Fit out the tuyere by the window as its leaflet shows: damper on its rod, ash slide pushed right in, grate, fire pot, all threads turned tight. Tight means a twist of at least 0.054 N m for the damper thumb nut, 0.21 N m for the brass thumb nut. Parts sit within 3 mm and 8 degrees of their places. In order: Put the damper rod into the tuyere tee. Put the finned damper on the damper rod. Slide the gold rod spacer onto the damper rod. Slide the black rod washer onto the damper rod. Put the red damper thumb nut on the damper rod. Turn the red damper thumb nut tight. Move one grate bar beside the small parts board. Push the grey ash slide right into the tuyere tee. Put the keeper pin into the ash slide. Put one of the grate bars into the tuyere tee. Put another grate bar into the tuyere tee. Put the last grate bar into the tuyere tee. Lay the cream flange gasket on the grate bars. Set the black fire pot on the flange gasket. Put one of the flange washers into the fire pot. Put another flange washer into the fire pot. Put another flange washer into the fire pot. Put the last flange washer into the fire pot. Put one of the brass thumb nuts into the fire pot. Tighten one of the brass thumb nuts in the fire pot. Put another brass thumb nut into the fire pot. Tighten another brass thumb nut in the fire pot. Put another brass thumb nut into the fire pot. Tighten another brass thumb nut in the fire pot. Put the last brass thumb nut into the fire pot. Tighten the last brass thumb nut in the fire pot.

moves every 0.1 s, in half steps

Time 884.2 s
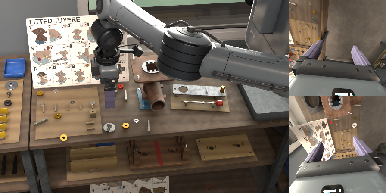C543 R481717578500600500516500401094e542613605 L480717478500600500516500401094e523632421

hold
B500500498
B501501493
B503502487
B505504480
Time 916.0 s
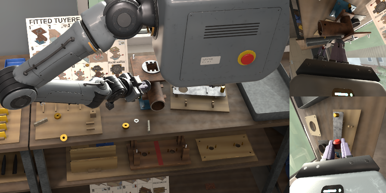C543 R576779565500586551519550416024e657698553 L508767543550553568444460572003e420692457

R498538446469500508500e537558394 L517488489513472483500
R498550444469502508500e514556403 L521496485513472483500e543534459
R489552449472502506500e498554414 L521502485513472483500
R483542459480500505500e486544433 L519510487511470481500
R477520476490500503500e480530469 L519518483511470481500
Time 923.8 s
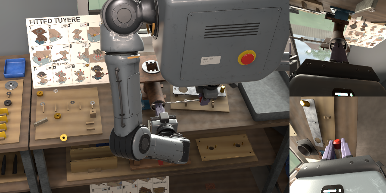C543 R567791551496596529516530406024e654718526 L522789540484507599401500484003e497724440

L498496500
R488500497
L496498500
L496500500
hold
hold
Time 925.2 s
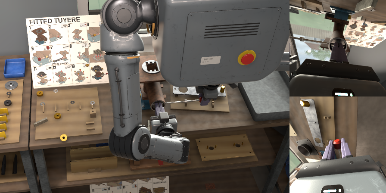C543 R567791551496596529515530406024e654718526 L522789541484507599401500484003e496724440

R502500500
R506500500
hold
R502498500
hold
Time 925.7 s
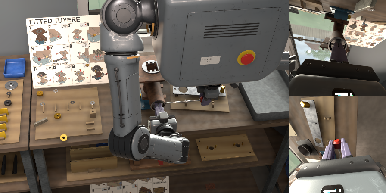C543 R568791551495596529515529406024e656717526 L522789541484507599401500484003e496724440

hold
R500500500
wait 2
R496500500 L502500500
R494500498 L504500500
L502500502
R496500500
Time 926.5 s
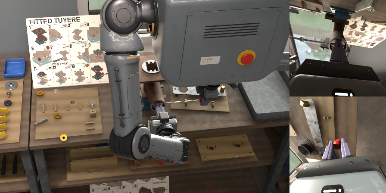C543 R567791551495596529515530406024e655717526 L522789541484507599401500484003e497724440

L500500502
L500502502
R498498498 L500502500
L500502498
R496500498 L500502496500500500500
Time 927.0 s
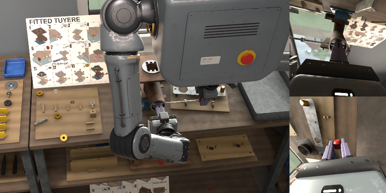C543 R567791551496596529515529406024e654718526 L522790541484507599401500484003e497724440

L500500496
R498500500 L500498498
L500496498
R498498500 L500496500
R498498500 L500498502
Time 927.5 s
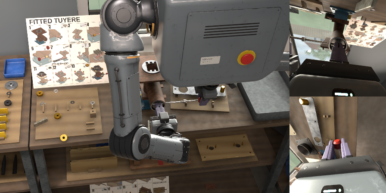C543 R566791551495596529515529406024e654718526 L522789540484507599401500484003e497724440

R498500498
L500502500
R500500500
hold
hold
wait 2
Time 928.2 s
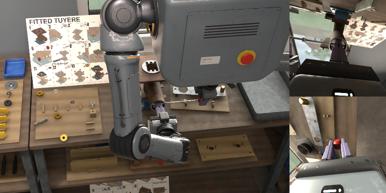C543 R566791551495596529515529406024e654718526 L522789540484507599401500484003e497724440

L504500500
hold
hold
R498500500 L502500502
R494500498 L502500504
L502500502
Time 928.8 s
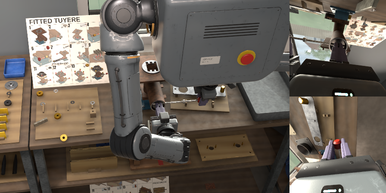C543 R565791550495596529515530406024e653719526 L522789541484507599401500484003e497724440

R498500500 L502500498
R498500500
L502500502
R498498498 L502500500
R498498500 L502500498
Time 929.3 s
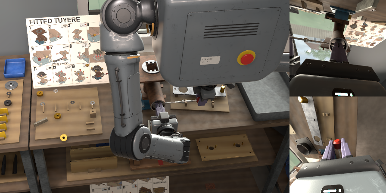C543 R565791550495596529515530406024e653719526 L522789541484507599401500484003e497724440

R496500500
R496500498 L502500500
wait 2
R500500500
hold
R498500500
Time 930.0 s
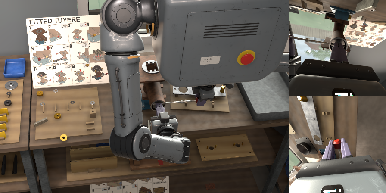C543 R564791550495596529515529406024e652720526 L522789541484507599401500484003e497724440

R490500497
R478500497
R468498494
R464498494
R470500494
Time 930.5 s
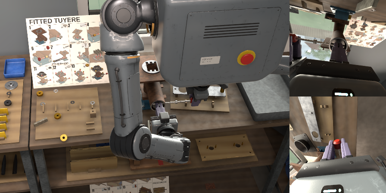C543 R557791549495596529515529406024e646723525 L522789541484507599401500484003e497724440

R476500496
R482500497
R486500497
R492500497
hold
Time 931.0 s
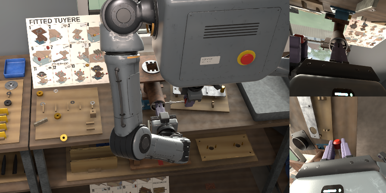C543 R552791548495596529515529406024e641725526 L522789541484507599401500484003e497724440

hold
R494498498
R488498497
R484500497
R484500497
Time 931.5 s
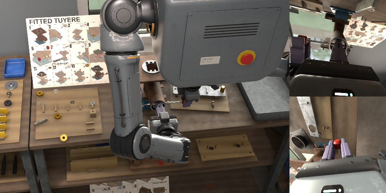C543 R549791548495596529515529406024e639726526 L522789541484507599401500484003e497724440

R484500497
R486500497 L502500500500500500510
hold
hold
hold
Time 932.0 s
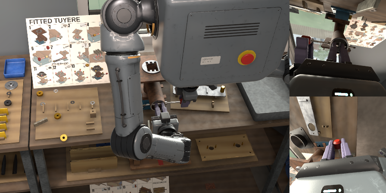C543 R548791548496596529515529406024e637726526 L523789541484507599401500484013e498724440

hold
hold
hold
L499498490
L501498478
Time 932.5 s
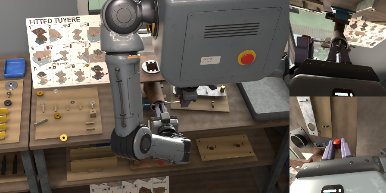C543 R548791548496596529515529406024e637726526 L523789539484507599401500484013e498723439

L504498462
L507498456
L504498464
L502498476
hold
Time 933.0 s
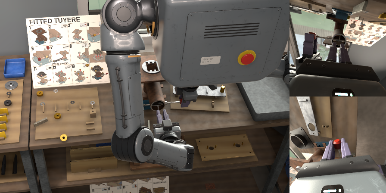C543 R548791548496596529515530406024e637726526 L525789530484507599401500484013e499720435

hold
L498500500
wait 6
L496500500
hold
hold
hold
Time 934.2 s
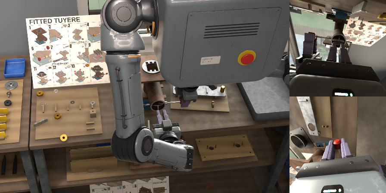C543 R548791548496596529515530406024e637726526 L524789530484507599401500484013e499720435

L494502498498500494500
L490506497497498488504
L482512495493496480500
L476516494490494469507
L472518492488492465500
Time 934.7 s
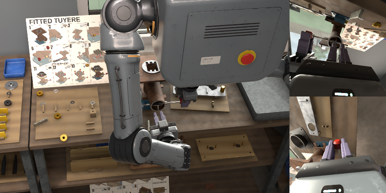C543 R548791548496596529515529406024e637726526 L522791530483513598402512482013e497719432

L474518492488492465504
L474518492490494467500e477492486
L476518494490494467500
L478516499488492465500
L478516501488492465500
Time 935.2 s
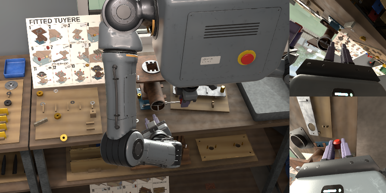C543 R548791548496596529515530406024e637726526 L515796528484531594414543471023e491716428

L478514505488492465500
L480514507488492465500
L481512509490494465500
L483512511490494465500
L483512515488494465500
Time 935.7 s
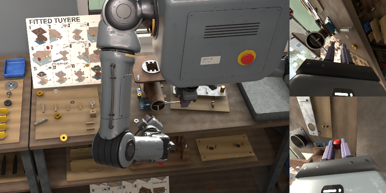C543 R548791548496596529515530406024e637726526 L510800530490545589435565460023e486714425

L485510517488492465500
L487508519488492465500
L486508523488494465500
L486506525490494467500
L488506525490492467500
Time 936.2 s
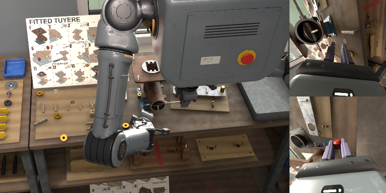C543 R548791548496596529515530406024e637726526 L507802537501557582463577448023e480715427

L488506523488492465500
L488506525488494465500e467508518
L488506525488494465500
L488506525490494465500
L490506523490494465500
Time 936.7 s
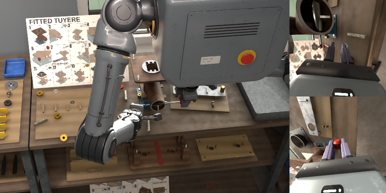C543 R548791548496596529515529406024e637726526 L504804544516563576493578438023e473717432

L488506523488492465500
L488504525488492465500
L488504525488494465500
L488504525488494465500
L488502525490492465500
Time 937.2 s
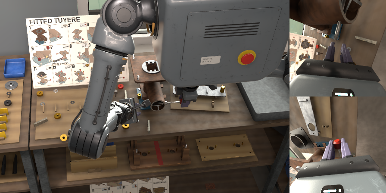C543 R548791548496596529515530406024e637726526 L502806551532563570523567429023e468720439

L488502525490492465500
L490502525488494465500
L488502525488494465500
L488504525488494465500
L488504525490494465500
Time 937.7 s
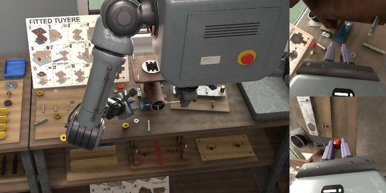C543 R548791548496596529515530406024e637726526 L500806558548557566547547425023e465724449

L488502527490492465500
L488500525488492465500
L488500527488494465500
L488502529490494465500
L490504529490492465500
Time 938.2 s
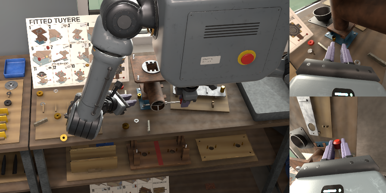C543 R548791548496596529515530406024e637726526 L497807566561546565564519426023e463728463

L494506528490494469500
L498506528490496473500e506512557
L504506526493496484500e517512545
L511506521497498492500e516508531
L509504511e509502517
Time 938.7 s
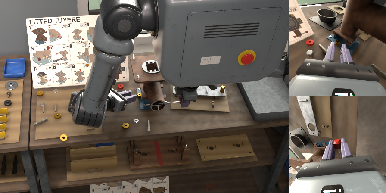C543 R548791548496596529515529406024e637726526 L498809573567537565570500428023e465731476

hold
hold
hold
hold
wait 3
L504506506
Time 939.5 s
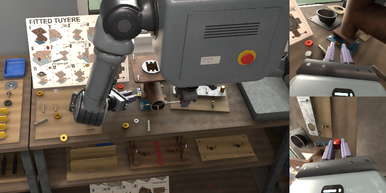C543 R548791548496596529515530406024e637726526 L498809574567537564570500428023e466731476

L511510515e515506519
L519510519e524508526
L519512519500500502500
L515510517
L511508513
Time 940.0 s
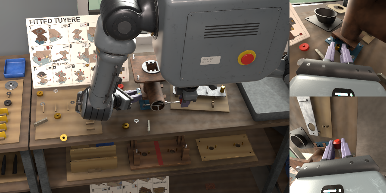C543 R548791548496596529515529406024e637726526 L503812578566538564570500428023e470732483

L509506511
L509504509
L504504504
hold
hold
L498498500500500500478
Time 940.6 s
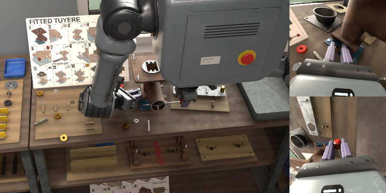C543 R548791548496596529515530406024e637726526 L505813580566538564570500428023e471732485

hold
L498500500
hold
hold
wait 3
L487494489
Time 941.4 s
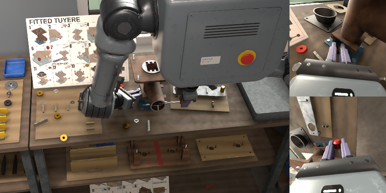C543 R548791548496596529515530406024e637726526 L505813580566538564570500428015e471732485

L475488478
L470482468504502504500
L470478468507506509500
L474480474511512515500
L483482483517516523500
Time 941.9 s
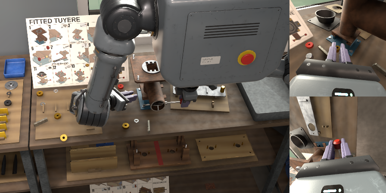C543 R548791548496596529515530406024e637726526 L498808573567539563566509425015e467731476

L491484489518518527500
L495486492518518525500
L494486496518518525500
L496488496518518527500
L498490496518518527500
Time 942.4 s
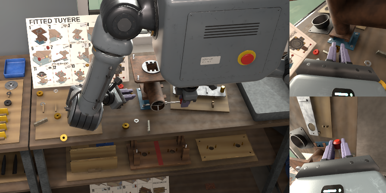C543 R548791548496596529515529406024e637726526 L497804571567545559546538420015e462729471

L498490498518518527500
L496488498518518527500
L496488496518518527500
L498490496518518527500
L498490498518518525500
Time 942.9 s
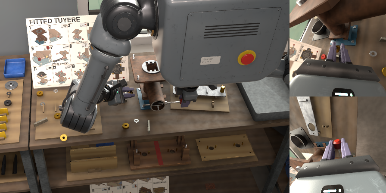C543 R548791548496596529515530406024e637726526 L497801570564552556519561423015e457727467

L496488498518518525500
L497488492518520527500
L497490490518520525500
L497490488518520525500
L497490488518522525500
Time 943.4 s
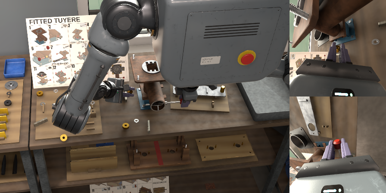C543 R548791548496596529515530406024e637726526 L496798568561557555488575435015e453724464

L497490484518522525500
L499492482516522525500
L497492480517522523500
L497492478517524523500
L498494474515524523500
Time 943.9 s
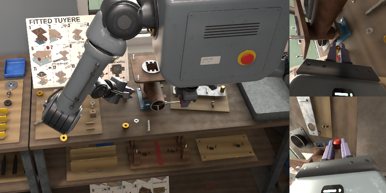C543 R548791548496596529515529406024e637726526 L496796563559562551457578454015e447720460

L498492474517524523500
L496492472517526523500
L496494470515526523500
L496494472515526523500
L498492472515524523500
